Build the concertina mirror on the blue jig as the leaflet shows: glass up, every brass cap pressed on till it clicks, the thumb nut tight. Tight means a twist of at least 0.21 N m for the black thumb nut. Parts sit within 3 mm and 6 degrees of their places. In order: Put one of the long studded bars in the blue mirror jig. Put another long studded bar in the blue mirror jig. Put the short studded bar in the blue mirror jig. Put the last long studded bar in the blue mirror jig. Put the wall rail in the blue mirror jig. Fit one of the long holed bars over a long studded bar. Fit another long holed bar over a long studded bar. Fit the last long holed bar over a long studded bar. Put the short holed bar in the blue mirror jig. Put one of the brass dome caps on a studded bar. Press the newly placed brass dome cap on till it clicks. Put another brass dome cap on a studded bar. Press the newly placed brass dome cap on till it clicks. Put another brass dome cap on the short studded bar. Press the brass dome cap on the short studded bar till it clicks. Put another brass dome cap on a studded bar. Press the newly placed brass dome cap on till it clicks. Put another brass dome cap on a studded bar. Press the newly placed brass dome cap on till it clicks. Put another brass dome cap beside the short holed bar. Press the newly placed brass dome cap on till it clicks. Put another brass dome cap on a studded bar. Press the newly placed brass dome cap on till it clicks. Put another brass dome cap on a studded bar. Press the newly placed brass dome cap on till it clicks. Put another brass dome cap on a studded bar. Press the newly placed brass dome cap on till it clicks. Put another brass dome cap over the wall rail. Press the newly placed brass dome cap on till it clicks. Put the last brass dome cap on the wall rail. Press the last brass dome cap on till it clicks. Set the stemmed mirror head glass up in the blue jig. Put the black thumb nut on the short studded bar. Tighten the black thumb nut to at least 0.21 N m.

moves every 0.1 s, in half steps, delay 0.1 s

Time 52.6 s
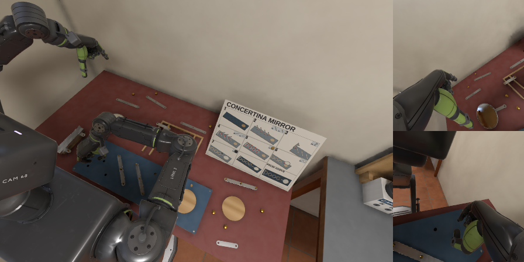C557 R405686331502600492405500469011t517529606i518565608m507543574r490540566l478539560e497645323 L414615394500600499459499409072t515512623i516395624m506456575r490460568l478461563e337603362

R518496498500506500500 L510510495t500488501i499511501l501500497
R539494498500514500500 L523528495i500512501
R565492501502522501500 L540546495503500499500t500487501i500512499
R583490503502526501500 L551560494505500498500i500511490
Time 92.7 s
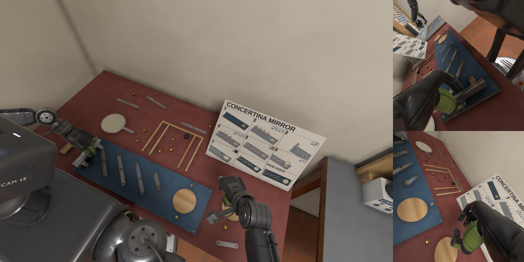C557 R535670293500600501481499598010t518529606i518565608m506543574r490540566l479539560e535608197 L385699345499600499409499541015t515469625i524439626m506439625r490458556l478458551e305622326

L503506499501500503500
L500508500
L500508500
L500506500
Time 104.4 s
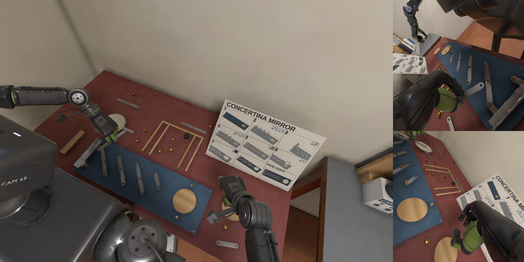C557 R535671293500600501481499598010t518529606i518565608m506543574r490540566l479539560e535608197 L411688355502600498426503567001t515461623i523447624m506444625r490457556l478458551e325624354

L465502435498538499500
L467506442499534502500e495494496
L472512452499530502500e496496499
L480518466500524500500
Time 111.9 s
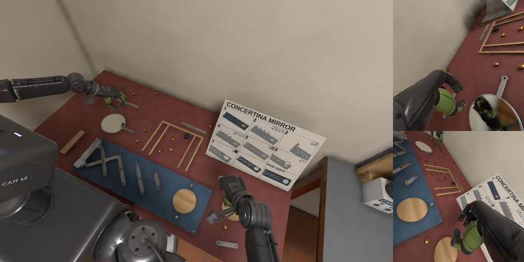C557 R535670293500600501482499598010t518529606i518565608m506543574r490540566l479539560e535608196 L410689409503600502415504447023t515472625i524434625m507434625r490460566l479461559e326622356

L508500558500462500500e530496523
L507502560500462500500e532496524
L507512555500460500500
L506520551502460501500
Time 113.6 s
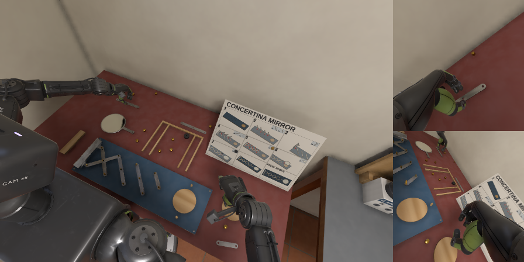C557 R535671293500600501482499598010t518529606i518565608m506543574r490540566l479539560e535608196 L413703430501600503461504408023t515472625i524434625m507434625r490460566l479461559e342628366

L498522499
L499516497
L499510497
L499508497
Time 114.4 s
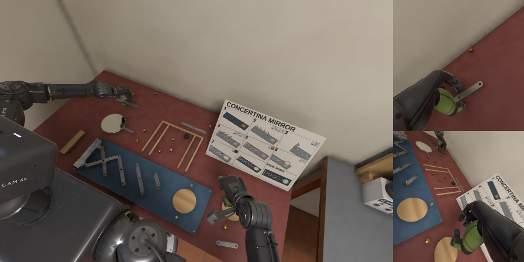C557 R535671293500600501481499598010t518529606i518565608m506543574r490540566l479539560e535608197 L413707430501600504462504408024t514473624i524434625m507434625r490460566l479461559e344631366

L497502497i500505500
Lt501493500i500505500m500505500
L498502499t501494500i500505500m500505500
Lt501494500i500505500
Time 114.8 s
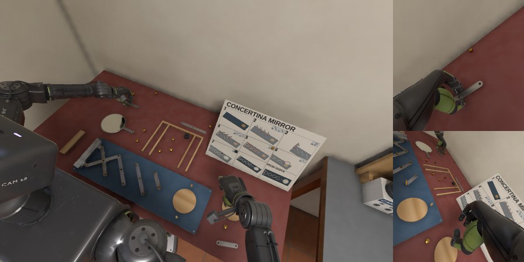C557 R535671293500600501481499598010t518529606i518565608m506543574r490540566l479539560e535608197 L413707430501600504461504408013t514468625i524440626m507440625r490460566l479461559e343631366

L498502499t500493499i500506500m500505500
Lt500499499i500506500m500505500
Li500506499m500505500
L497502497t500499499i500504499
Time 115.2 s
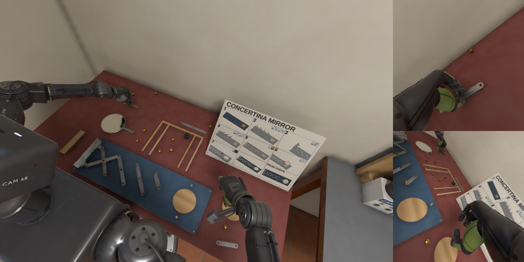C557 R535671293500600501482499598010t518529606i518565608m506543574r490540566l479539560e535608196 L413707430501600504461504408004t515464624i524446626m507444626r490460566l479461559e343630366

Lt501494499i499502499m499502499
Lt501489498i499503499m499503498r500500497l500500498
Lt501489497i499503498m499504497l501500497
Lr500500497
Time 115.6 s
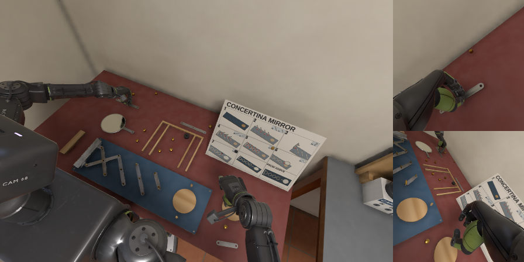C557 R535671293500600501482499598010t518529606i518565608m506543574r490540566l479539560e535608196 L413707430501600504461504408000t515462624i524448625m506445626r490460565l479461558e343630366

Li499504498r500500497l501499497
Lr500500497
Ll500500498
L498496499r500500497l500500498
L498490499
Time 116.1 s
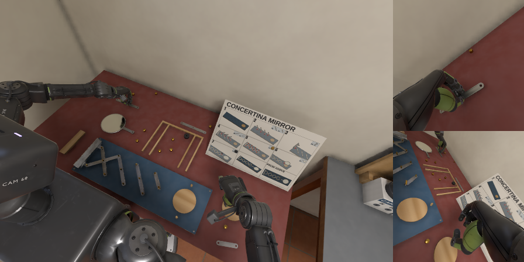C557 R535671293500600501482499598010t518529606i518565608m506543574r490540566l479539560e535608197 L413707430501600504462504408000t515462624i524448625m506445625r490460561l479460555e343630366

L496476499t502493498i499503499m500504498r500499497l500499498
L497458497t501495498m500504498
L499444491500508500500t501497500i500499501m500503499l500499499
L502436482500520500500t501497499r500499501l500499501
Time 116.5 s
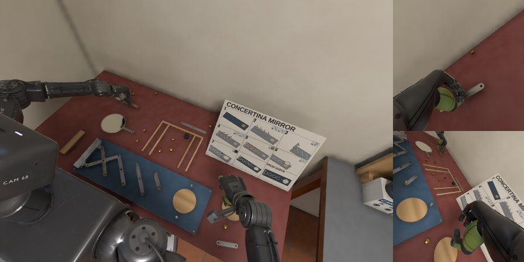C557 R535671293500600501481499598010t518529606i518565608m506543574r490540566l479539560e535608196 L413703430501600504462504408000t515461624i523450624m506444626r490459558l479460552e342629366

L502442469500528500500t501496499m500504498l500500501
L502454458500534500500t501495498i500501499
L503470448500536500500t501494499i500503499m500503499r499499499l500500499
L504482444500536500500t501493498i499504499m499503499r499499498
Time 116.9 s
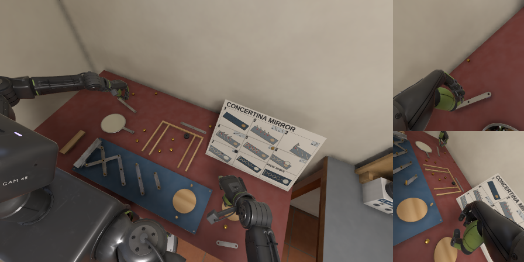C557 R535671293500600501482499598010t518529606i518565608m506543574r490540566l479539560e535608196 L413691424502600503445504417000t515459623i523449625m506447624r490458559l478459553e336624363

L502492463498522499500i499504499l500499498
L498498487498508499500t501493498m500503499r500499498
Li499505498m500503499
Lt501494498i499504498
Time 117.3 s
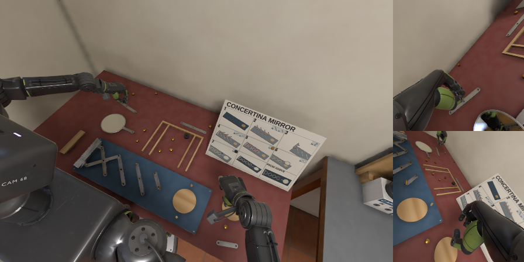C557 R535670293500600501482499598010t518529606i518565608m506543574r490540566l479539560e535608197 L414689417502600503432504427000t515457623i523450625m506449624r490457557l478458551e332622361

L499498497500500500500t501498499i499502499m500501500
Lt500503500i500496501m500496501r500501502l500500501
Lt500510501i501488501m500489501r500502505l501502505
Lt500514501i502484502m500486501r500502506l501503506
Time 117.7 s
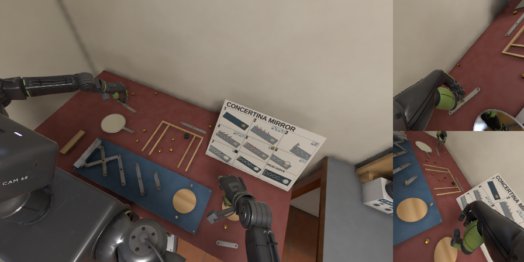C557 R535671293500600501481499598010t518529606i518565608m506543574r490540566l479539560e535608197 L414689417502600503431504427000t515459624i523449625m506448625r490457556l478458551e332622360

Li500488500l501502506
L500498500m500494500
Lr500500502
Lr500500502l500500502
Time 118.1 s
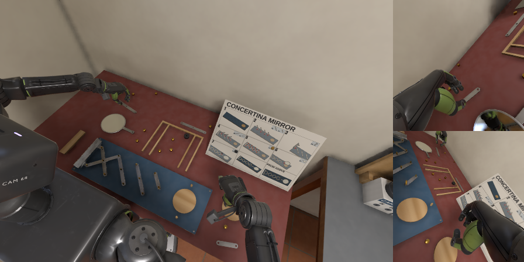C557 R535671293500600501481499598010t518529606i518565608m506543574r490540566l479539560e535608197 L414689417502600503431504427022t515472624i524435626m506435626r490459562l479461558e332622361

Lr500500502
Lr500500502
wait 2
L498496499r500501501
L498492499
L497494503500498500500
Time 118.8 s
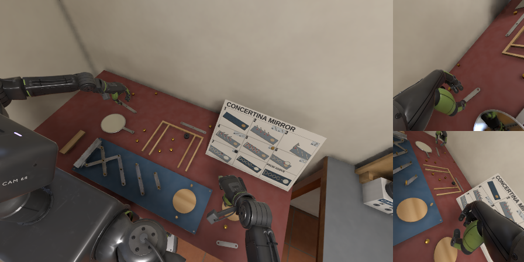C557 R535671293500600501482499598010t518529606i518565608m506543574r490540566l479539560e535608196 L414689417502600503431504427023t515473625i524434626m506434625r490459566l478461560e332622361

L494502519500494500500
L491516533500490500500
L491536533500488500500
L492550523500486500500
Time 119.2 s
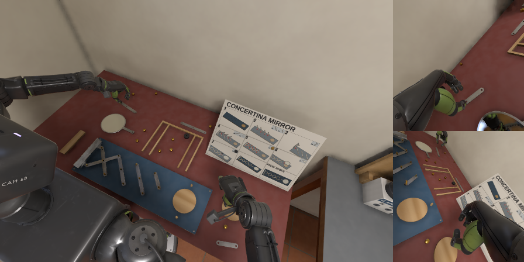C557 R535670293500600501482499598010t518529606i518565608m506543574r490540566l479539560e535608196 L413690421502600503434503425024t515473625i524434626m506434625r490460566l478461560e334623362

L497548509500488500500
L497534501501492498500
L498516499
hold
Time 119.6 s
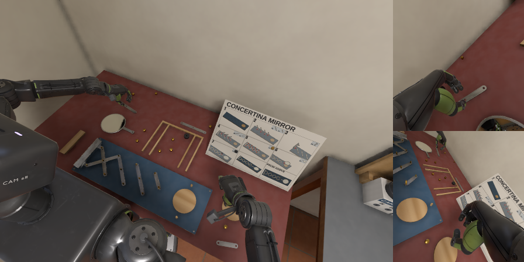C557 R535671293500600501482499598010t518529606i518565608m506543574r490540566l479539560e535608196 L412700424502600502441503420024t515473625i524434626m506434625r490460566l478461560e336627363

hold
hold
L499506497
L499520497501500503500
L499528497
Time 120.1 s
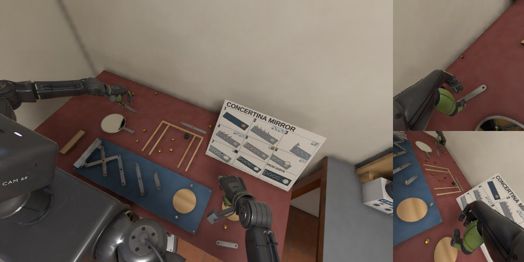C557 R535671293500600501482499598010t518529606i518565608m506543574r490540566l479539560e535608196 L412701424502600503441504419024t515473625i524434626m506434625r490460566l478461560e337628363

L498528499
L498522499
L499516497
L499508497
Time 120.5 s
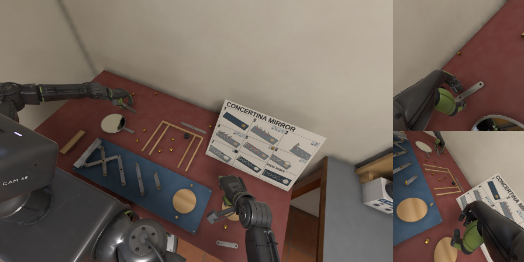C557 R535671293500600501482499598010t518529606i518565608m506543574r490540566l479539560e535608196 L412707424501600503441503419024t515473625i524434626m506434625r490460566l478461560e338630364

L498508499
L498506499
L498504499t501497500i500503500m500502500
Lt501495500i500506500m500505500
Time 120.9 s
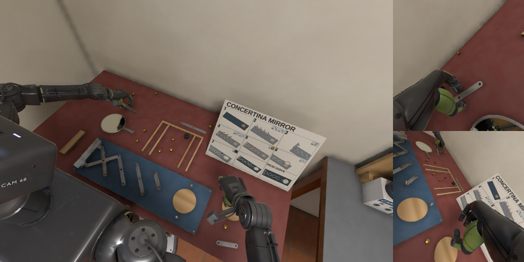C557 R535670293500600501481499598010t518529606i518565608m506543574r490540566l479539560e535608197 L412707424501600503441503419024t514473624i524434626m506434625r490460566l478461560e338631364

L498502499
Lt500494500i500506500m500505500
L498502499t500494500i500506500m500505500
Lt500494500i500501500m500505500
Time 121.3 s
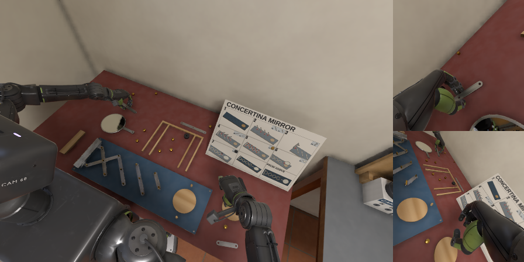C557 R535671293500600501481499598010t518529606i518565608m506543574r490540566l479539560e535608197 L412707424501600503441503419015t515470625i524440626m506439625r490460566l478461560e338631364

Lt500493499m500505500
L498500499t500493499m500505500
Lt501496499i500504499m500502499
L496502499t501492498i499507499m500503498r500499498l501500498
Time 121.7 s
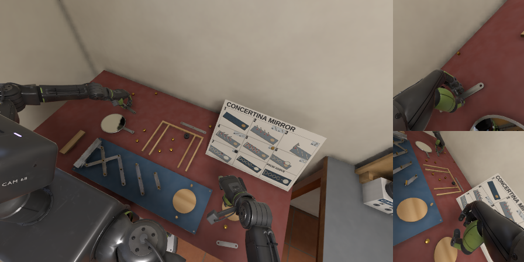C557 R535671293500600501482499598010t518529606i518565608m506543574r490540566l479539560e535608196 L412707424501600503441503419008t515465625i524441626m506443626r490460566l478461560e338631364

Lt501491497i499508498m500504497r500500497
Lt501491497l501500497
Lt501492497i500503499m500505498r500500497l501500497
Lr500500497
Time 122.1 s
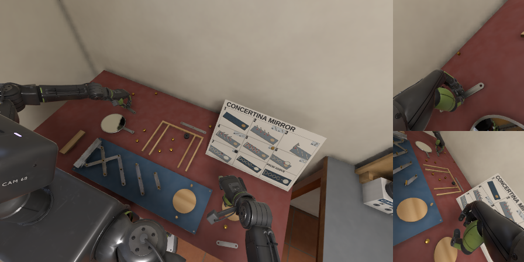C557 R535671293500600501482499598010t518529606i518565608m506543574r490540566l479539560e535608196 L412707424502600503441504419001t515461624i523447625m507444625r490460563l479461557e338631363

Lr500500497l501500498
L498498499m499505498r500500497l500500498
L498494499500500500500
L498488499r500499497l500500498
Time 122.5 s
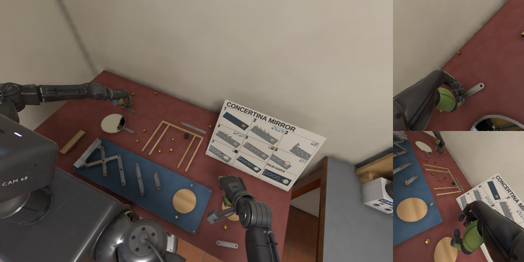C557 R535671293500600501482499598010t518529606i518565608m506543574r490540566l479539560e535608197 L412707424501600503441503419000t515461624i524447625m507444625r490460560l479461554e338631363

L499472497
L499454496
L500440487500510500500i499503499r500499498l500499499
L501436479500522500500
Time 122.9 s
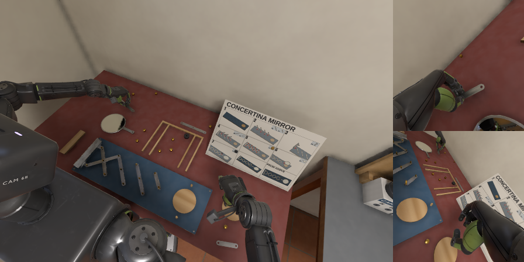C557 R535671293500600501482499598010t518529606i518565608m506543574r490540566l479539560e535608197 L412701423502600503440503420000t514461623i524447625m506443626r490459558l479461553e337629363

L502444465500530500500
L504458451500536500500r499499499l500499499
L505472442500538500500
L505484436500538500500
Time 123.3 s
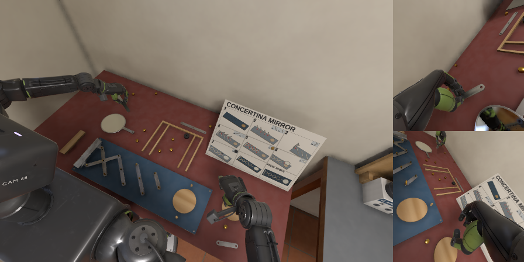C557 R535671293500600501482499598010t518529606i518565608m506543574r490540566l479539560e535608196 L413690415502600503423504436000t514461623i523448625m506443626r490458556l478459552e331624360

L506492434498538499500
L506496434498538499500
L507498435500538500500
L506498434500538500500e490492492
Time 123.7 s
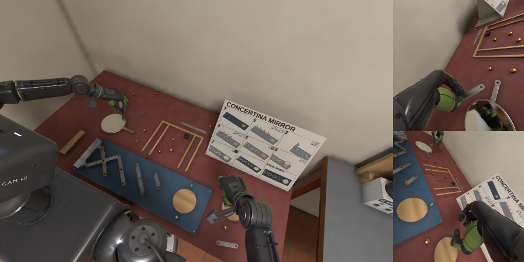C557 R535671293500600501482499598010t518529606i518565608m506543574r490540566l479539560e535608197 L415689401503600502409504460000t514461623i523448625m506443626r490458556l478459551e327624356

L506500434500538500500e492494493
L505498436500536500500
L506500434498536499500
L507498435498538499500
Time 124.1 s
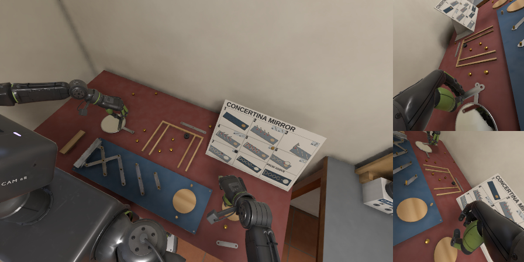C557 R535670293500600501482499598010t518529606i518565608m506543574r490540566l479539560e535608197 L416689387503600502401504486000t514461623i523448625m506443626r490458556l478459551e325623355

L507498435500538500500
L506500434500538500500
L505498436500538500500
L507498437500538500500
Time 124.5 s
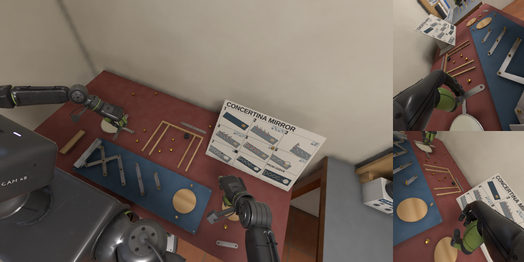C557 R535671293500600501481499598010t518529606i518565608m506543574r490540566l479539560e535608197 L418689373504600500401504515000t514461623i523448625m506443626r490458556l478459551e324624354

L507498435497536501500
L506500434497536501500
L506498434500538500500
L505498436500538500500e516498514
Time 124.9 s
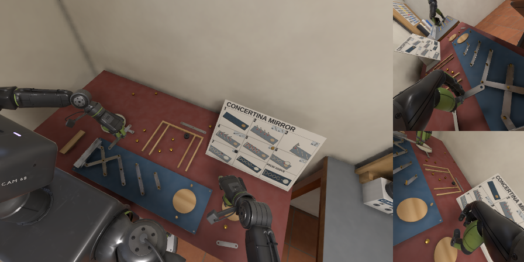C557 R535671293500600501481499598010t518529606i518565608m506543574r490540566l479539560e535608197 L420689360503600499409504541000t514461623i523448625m506443626r490458556l478459551e326625355

L507498437500538500500
L507498435500538500500
L506500434500538500500
L505500436500536500500
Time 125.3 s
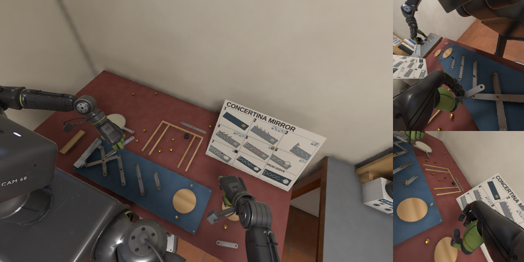C557 R535671293500600501481499598010t518529606i518565608m506543574r490540566l479539560e535608197 L422689346503600499425503566000t514461623i523448625m506443626r490458556l478459551e330625359

L505500436500536500500
L507502437498538499500
L505508442498534499500e543508523
L504514453500528500500e542506521
